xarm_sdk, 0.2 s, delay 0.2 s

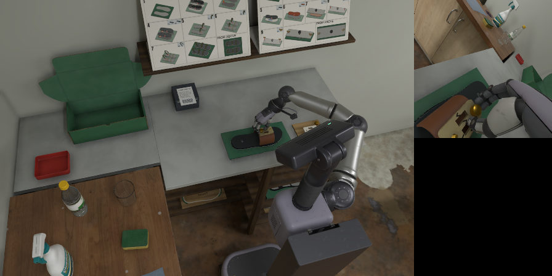R 493 -52 94, 0 -2 -100, -13 99 -2, 21, tips 12 23 104, 20 57 105, 5 57 106, -8 34 53. Base. Camera -339 448 1274, 57 -17 -80, -26 -97 2
arm.set_servo_cartesian([492.6, -51.9, 94.1, -179.1, 0.0, -172.6])
arm.set_gripper_position(225)
arm.move_thumb(12.4, 22.8, 104.1)
arm.move_index(19.9, 56.6, 105.5)
arm.move_middle(5.0, 56.8, 105.8)
arm.move_ring(-8.2, 34.1, 52.8)
base.move(0.0, 0.0, 0.0)

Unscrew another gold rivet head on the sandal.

arm.set_servo_cartesian([490.2, -49.3, 95.4, -179.9, 0.1, -226.1])
arm.set_gripper_position(228)
arm.move_thumb(12.6, 22.5, 104.1)
arm.move_index(19.6, 57.0, 105.4)
arm.move_middle(5.0, 56.9, 105.8)
arm.move_ring(-8.2, 33.9, 55.0)
base.move(-0.1, -0.1, 0.0)
